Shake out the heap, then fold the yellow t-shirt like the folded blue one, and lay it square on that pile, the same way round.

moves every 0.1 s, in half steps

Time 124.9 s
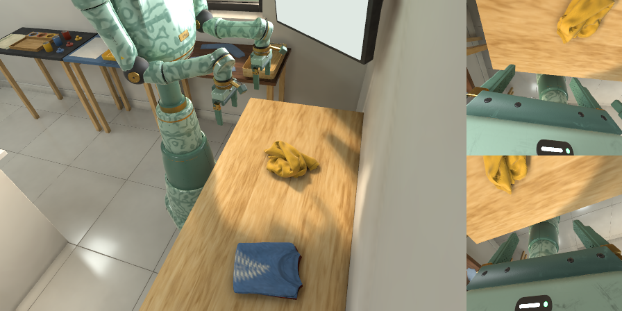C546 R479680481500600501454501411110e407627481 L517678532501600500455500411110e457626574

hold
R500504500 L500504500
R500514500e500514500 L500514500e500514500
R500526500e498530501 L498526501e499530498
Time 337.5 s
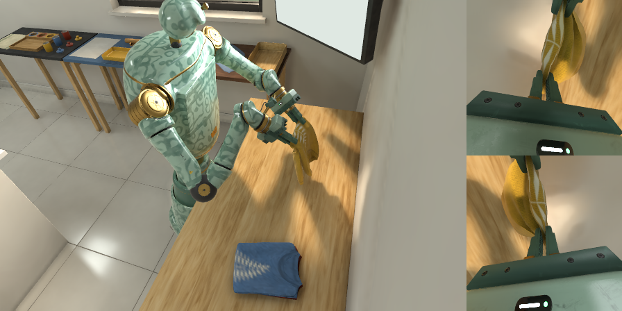C546 R540694451578562493559423475008e457697406 L551693475559562449441577525009e518696565

L498500501
hold
hold
hold
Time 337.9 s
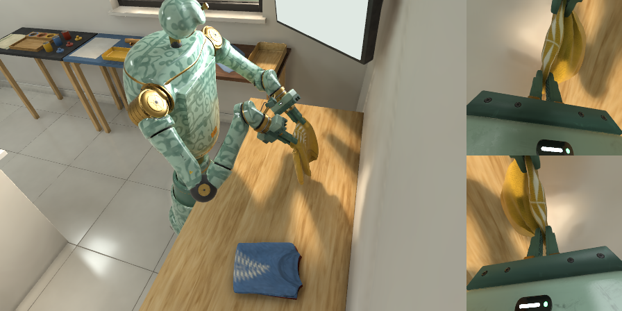C546 R540694451578562493559423475008e457697406 L551694475559562449441577525009e518696565

hold
hold
hold
hold
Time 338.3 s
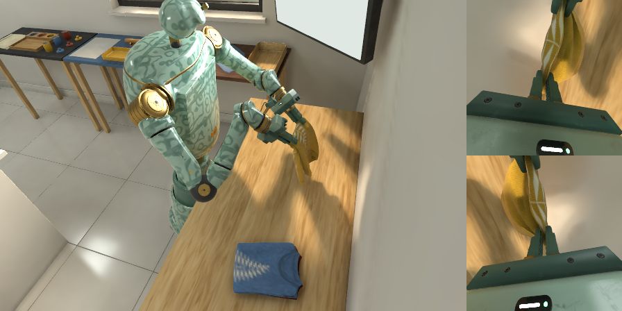C546 R540694451578562493559423475008e457697406 L551694475559562449441577525009e518696566

R506498494500496500500 L502496496500496500500
R514496488500492500500 L506496491500492500500
R517496486500490500500 L508496487500490500500
R517496486500490500500 L510496489499490498500
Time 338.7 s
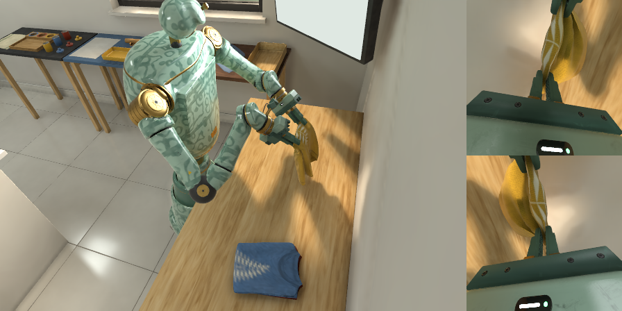C546 R542694449578563497560423478008e457695404 L552693474562563452439576522009e518696562

R516496487500490500500 L509496492499490498500
R517494489502490499500 L509496492500490500500
R516496487500490500500 L508494490500492500500
R516496487500490500500 L508494490500492500500
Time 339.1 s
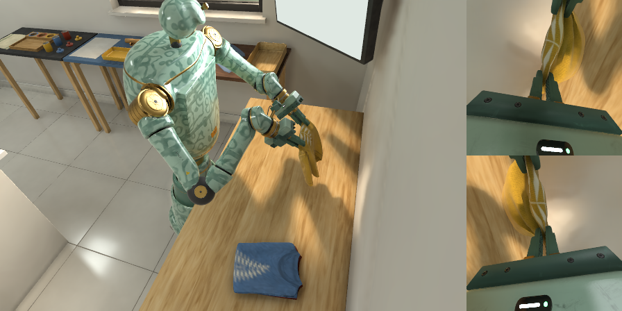C546 R546693446578563503562424482008e457692400 L554692471565563456438577518009e518696557

R517496489499490498500 L508496490499490498500
R516494487499490498500 L508496490499490498500
R516496487500490500500 L506496491500490500500
R516496487500490500500 L508496490500490500500
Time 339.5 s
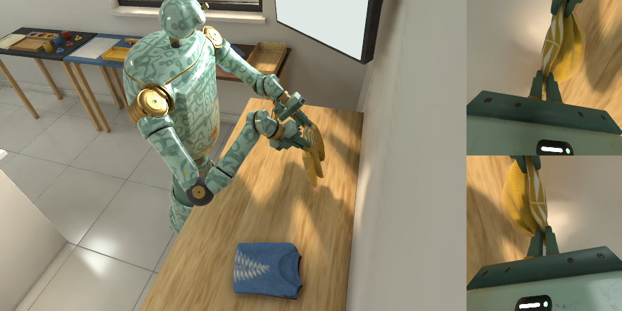C546 R550692443578563508563423487008e457689397 L556692469568562461437577513009e517696552

R516496487500492500500 L508496490500490500500
R516496487500492500500 L508496490500490500500
R516496487500490500500 L508494490499492498500
R514496488500490500500 L507496493499492498500
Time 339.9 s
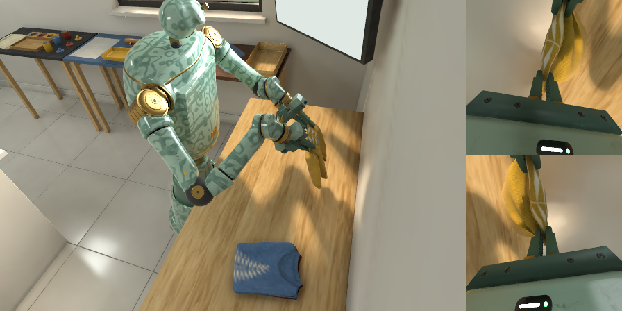C546 R554692440577563514564424491008e457687395 L558691467570562466436577509009e517696547

R510496493
L500498500500498500500
L500498500
hold
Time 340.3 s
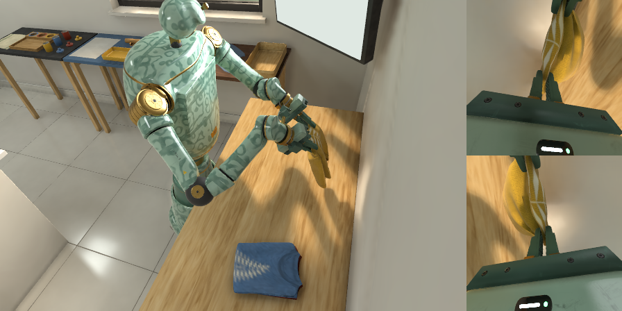C546 R555692439576563515564424493008e457686395 L559691466571562467436577507009e516695545

hold
B500497500
B500491500
B500484500
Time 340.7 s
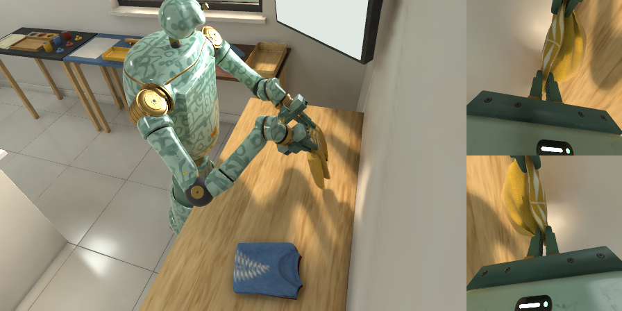C546 R555692438576563515564424493008e457686393 L558691465571562467436577507009e516695544

B500477500
B500470500
B500464500
B500459500
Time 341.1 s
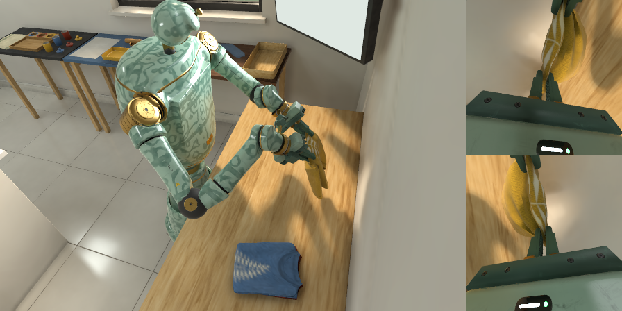C546 R551692428576563515564424493008e452686381 L555691455571562467436577507009e511695532

B500453500
B500449500
B500447500
B499444500
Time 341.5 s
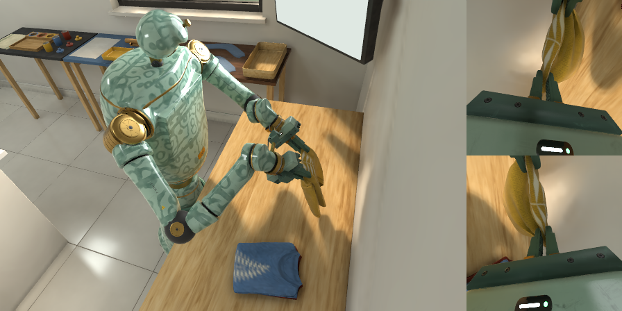C546 R543692408576563515564424493008e445686361 L547691435571562467436577508009e504695511

B499443500
B500442500
B500443500
B500444500
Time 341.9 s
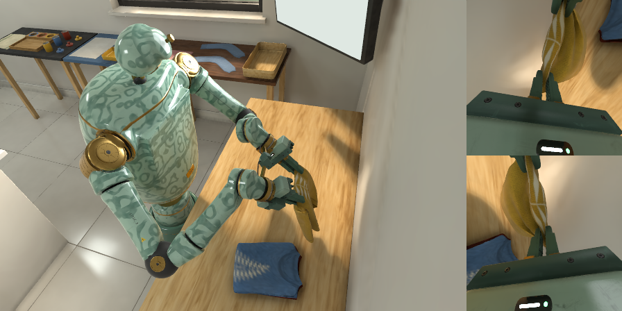C546 R533692382576563515564424493008e436686337 L537691409571562467436577508009e495695488

B500445500
B500449500
B499453500
B499458500
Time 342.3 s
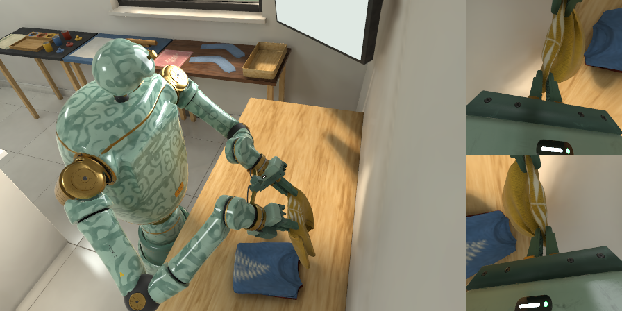C546 R525692361576563515564424493008e428686316 L529691387571562467436577508009e487695467

B500464500
R499498503 B500469500
B500475500
B500482500
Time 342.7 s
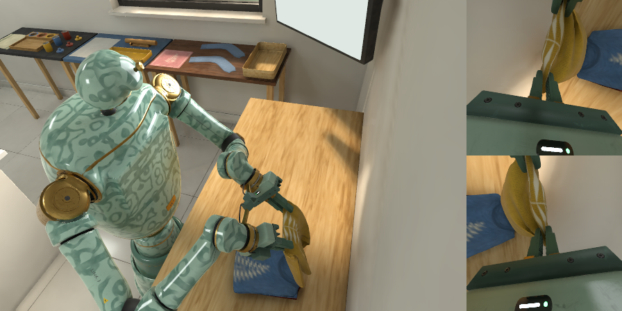C546 R520692347576563515564424493008e423686303 L524691374571562468436577508009e482695454

B500490500
hold
hold
hold
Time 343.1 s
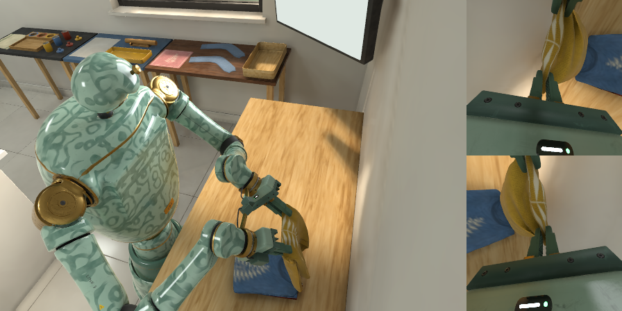C546 R520692346576563515564424493008e422686301 L524691372571562467436577507009e481695451

hold
hold
hold
hold
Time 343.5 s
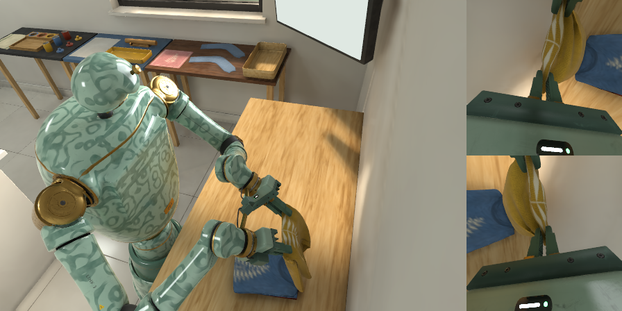C546 R520692345576563515564424493008e422686301 L523691372571562467436577508009e481695451

hold
hold
hold
hold
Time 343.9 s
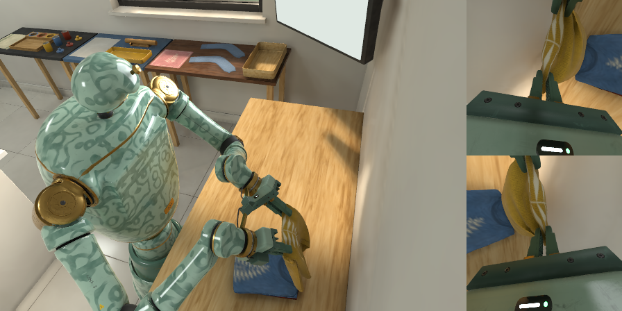C546 R520692345576563515564424493008e422686301 L523691372571562467436577508009e481695451

hold
hold
hold
hold
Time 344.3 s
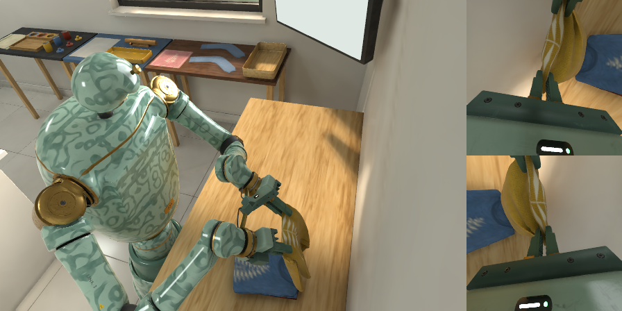C546 R520692345576563515564424493008e422686301 L523691372571562467436577508009e481695451

hold
hold
hold
hold
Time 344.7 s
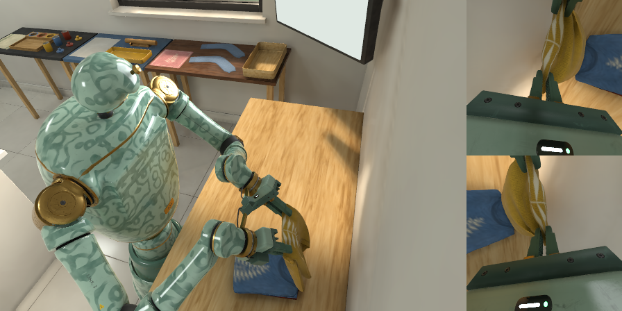C546 R520692345576563515564424493008e422686301 L523691372571562467436577508009e481695451

R509508499 L509508499
R519518497 L518518498
R519522497 L521522499
R512520497 L513520498
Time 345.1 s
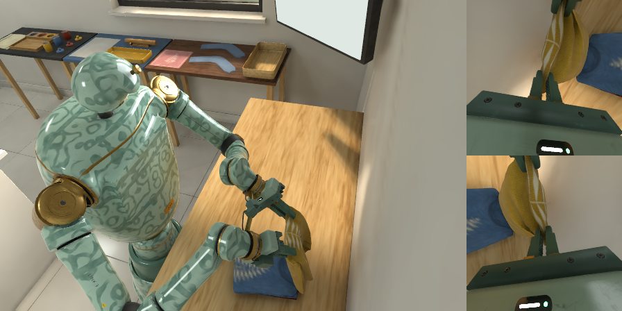C546 R522694345576563515564424493008e423687302 L526694372571562468436577508009e482695453

R506518498 L506520498
R503520501 L503520501
R498520501 L498518501
R493518500 L493518500
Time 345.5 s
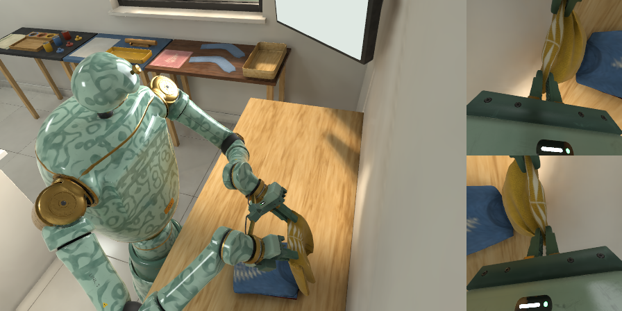C546 R524699345576563515564424493008e422689303 L528699372571562467436577507009e482695455

R487516502 L487518502
R482516502 L482516502
R479514501 L481512503
R479510501 L479508501
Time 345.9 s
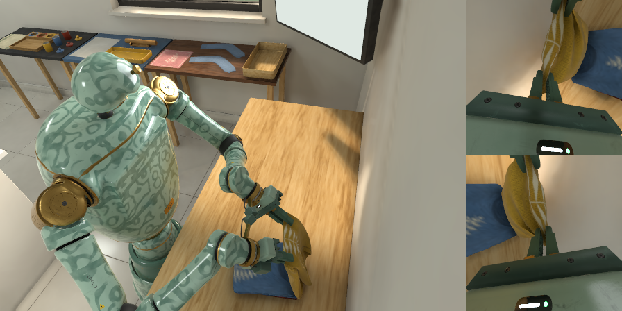C546 R521703345576563515564424493008e418691302 L524703372571562467436577508009e480698456

R478508503501498502500 L477508501499500503500
R473506503 L473508503
R471508502 L472508504
R472510504499500503500 L472508504501498502500
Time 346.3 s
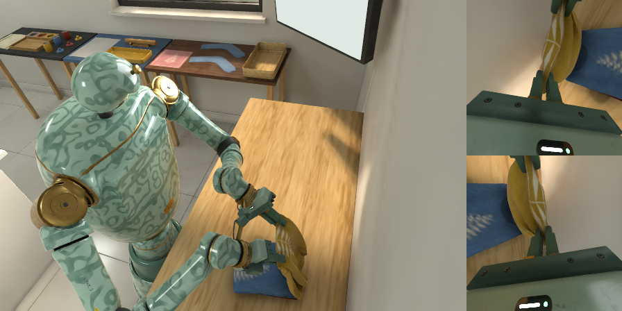C546 R515705345576563516565424493008e414692301 L519705372570563467435576508009e477701456

R471512502 L471512502
R469514504499500503500 L471514502501500502500
R469516504 L466516503499500503500
R466518503499500503500 L464516504499498503500e485512503
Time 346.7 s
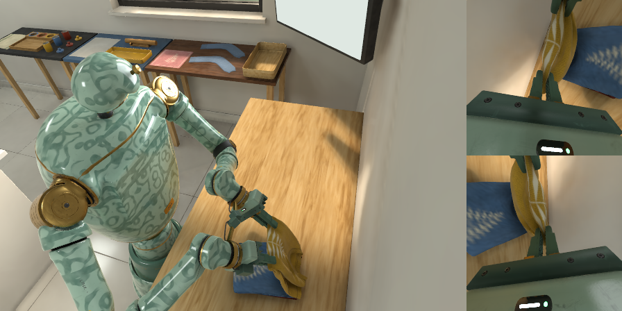C546 R509708346575565516566425493008e409693299 L512708373569565468434575508009e473704456

R466520503501500504500 L467518505501498504500e486512504
R469520504 L469520504e483514504
R472522504501500502500 L471522502499500503500e482514505
R472524504499500503500 L472524501
